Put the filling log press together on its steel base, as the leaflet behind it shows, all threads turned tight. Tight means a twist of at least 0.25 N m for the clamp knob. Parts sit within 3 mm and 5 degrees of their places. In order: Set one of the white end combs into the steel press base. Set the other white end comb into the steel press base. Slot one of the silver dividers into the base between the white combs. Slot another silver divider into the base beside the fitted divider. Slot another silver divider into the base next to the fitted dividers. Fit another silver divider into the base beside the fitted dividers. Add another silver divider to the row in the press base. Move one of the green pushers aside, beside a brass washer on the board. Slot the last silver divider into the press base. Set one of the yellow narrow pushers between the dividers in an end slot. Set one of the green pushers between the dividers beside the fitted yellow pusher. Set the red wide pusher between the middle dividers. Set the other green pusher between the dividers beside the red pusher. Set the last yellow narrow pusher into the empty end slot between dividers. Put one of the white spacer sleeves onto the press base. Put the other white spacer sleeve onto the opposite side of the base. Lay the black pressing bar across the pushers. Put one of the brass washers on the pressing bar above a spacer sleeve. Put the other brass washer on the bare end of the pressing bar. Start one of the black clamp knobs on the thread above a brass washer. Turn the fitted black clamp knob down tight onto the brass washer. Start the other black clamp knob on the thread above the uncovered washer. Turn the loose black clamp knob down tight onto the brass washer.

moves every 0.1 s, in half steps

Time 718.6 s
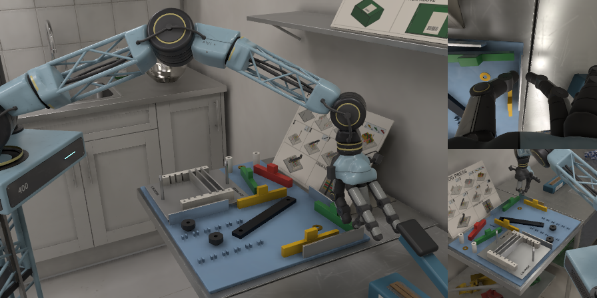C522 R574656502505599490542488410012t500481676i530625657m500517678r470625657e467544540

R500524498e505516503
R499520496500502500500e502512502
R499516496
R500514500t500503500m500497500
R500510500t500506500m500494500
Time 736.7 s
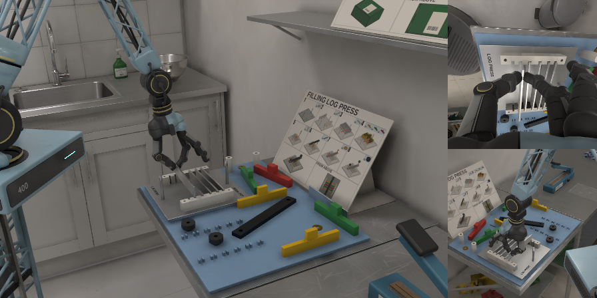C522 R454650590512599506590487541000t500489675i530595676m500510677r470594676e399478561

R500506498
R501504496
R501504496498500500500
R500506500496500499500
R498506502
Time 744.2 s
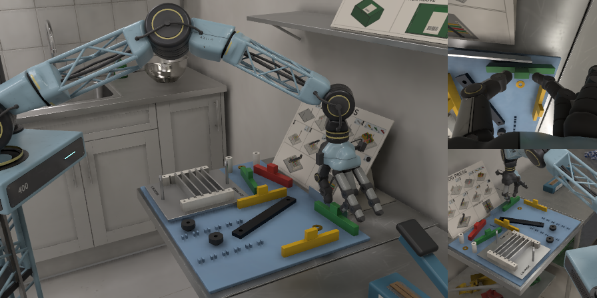C522 R570657528502600496545496411040t500467676i530625657m500531678r470625657e464541548

R500516500t500502500m500499500
R500512500t500505500m500495500
R500508498t500505500
Rt500505500m500495500
R500502500t500505500m500495500
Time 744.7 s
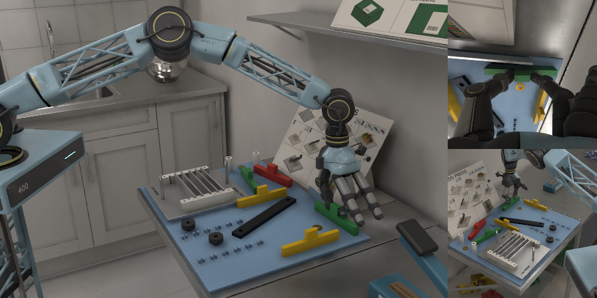C522 R570659527501600496545496411030t500472676i530625657m500526678r470625657e465543548

Rt500501500m500495500
Rt500503499i500499501m500495499
Rt500509497i500494505m500486495r500497503
Rt500516494i500493506m500477490r500493506
Rt500518494i500492506m500475490r500491508
Rt500518494i500492506m500475490r500492506
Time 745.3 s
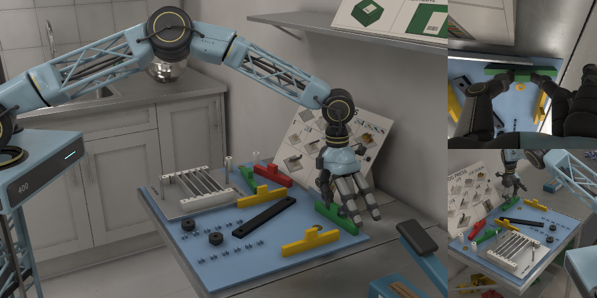C522 R570659528502600496545496411026t500474675i530617663m500523677r470618663e465543548

Ri500492506r500492506
R500488500i500492505r500493505
R496478501t500517494i500492505
R479474509i500492505e484470518
R463478518i500492505r500501499e476460528
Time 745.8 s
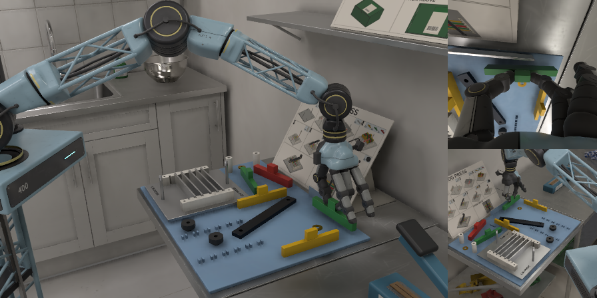C522 R568656528502600496545496411026t500474675i530606671m500523677r470606671e463540549

R463492518i500492505e479468525
R474506512
R487514505
R495510503
R498504500
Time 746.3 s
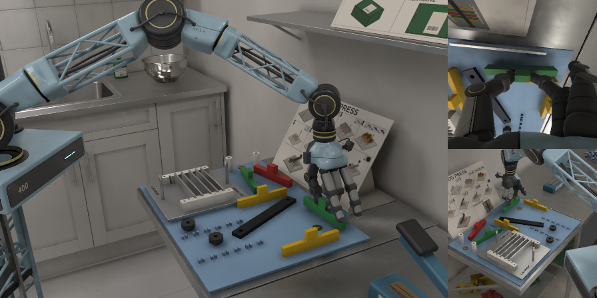C522 R562657531502600496546496411026t500474675i530598676m500523677r470603674e460535553

hold
hold
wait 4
R500500500
R498504502500500502500
R498508502
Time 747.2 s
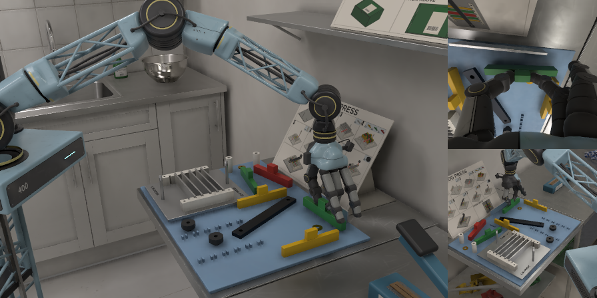C522 R562658532501600496546496411026t500474675i530598676m500523677r470603674e460536553

R500508500
R500506500
R500504500
hold
hold
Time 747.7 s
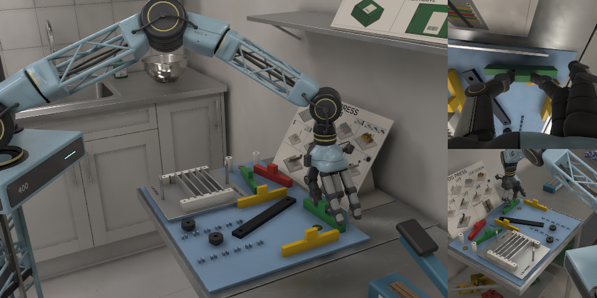C522 R563659532501600496546496411026t500474675i530598676m500523677r470603674e461537553

R498500498
hold
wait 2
R500500500t500509498m500487496r500503498
R500502500t500499500m500499500r500501500
Rm500501500
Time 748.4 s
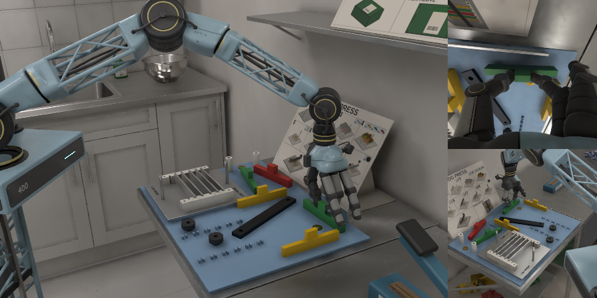C522 R562659532501600496546496411028t500473676i530598676m500525678r470602674e461537553

hold
Rt500500499r500500501
Rt500499500i500502499m500501500r500500501
Rt500496500i500503498m500504500r500502498
Rt500495500m500504500
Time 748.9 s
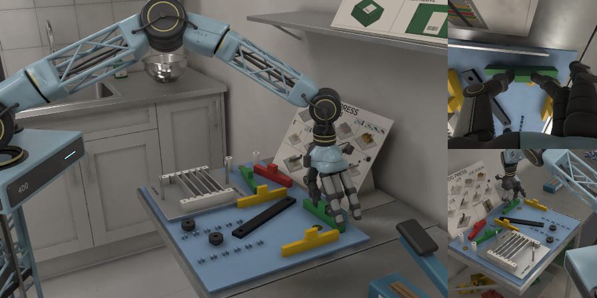C522 R562660532501600496546496411032t500471676i530599675m500527678r470601675e461537553

Rt500496500i500505497r500507496
Rt500498500i500514491r500512492
R500492500i500516490r500515489
R500482500i500516489
R500468500500504500500t500503500i500513490m500497500r500511491
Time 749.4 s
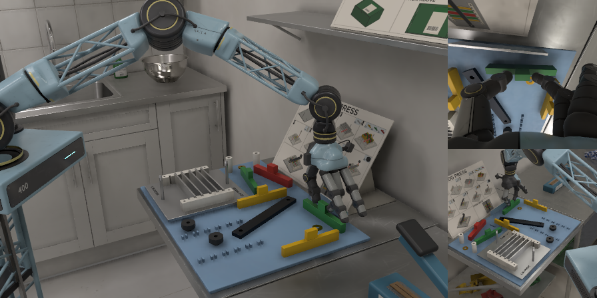C522 R562657532501600496545496411038t500468676i530619662m500530678r470619662e460536553

R502456500500510500500t500506500m500493500
R508458498500524500500t500509500m500490500
R516472498498542500500t500511500m500490500
R522488497496556499500t500504499i500500499m500494498r500499500
R524496499498560498500t500499500i500501499m500499500r500500499
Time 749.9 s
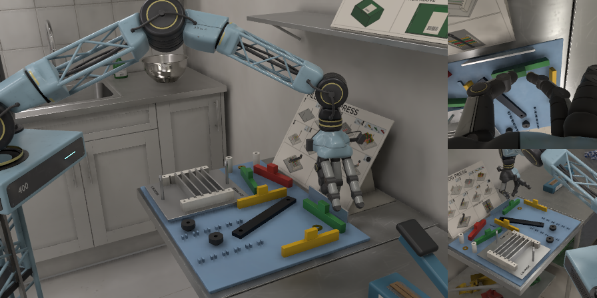C522 R565650531500600495518495402017t500478675i530623658m500518678r470624658e460537555

R522496497498560498500t500501500m500499500r500501499
R522500497498558500500m500499500
R520502500496558501500t500508498i500500499m500488496r500497503e517548502
R520504498496560501500t500501501i500502498m500499501r500500501e516548498
R520504498498560500500t500500501m500501501e517548492
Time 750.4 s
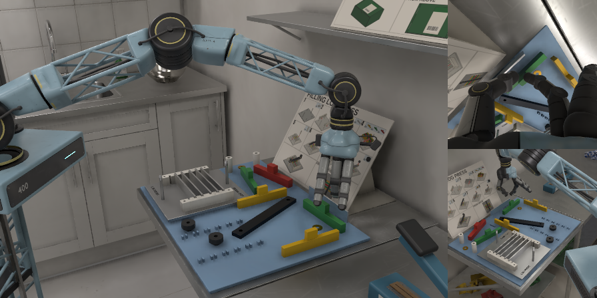C522 R571650531495600493458491410010t500480675i530620661m500514677r470624657e464548555

R520506496498558500500t500506499i500502498m500493498r500497503e519546483
R518510496498558500500t500501500i500505496m500502501r500500499
R518514498498558500500
R514516499498554502500m500506502r500504496
R512516497498546502500
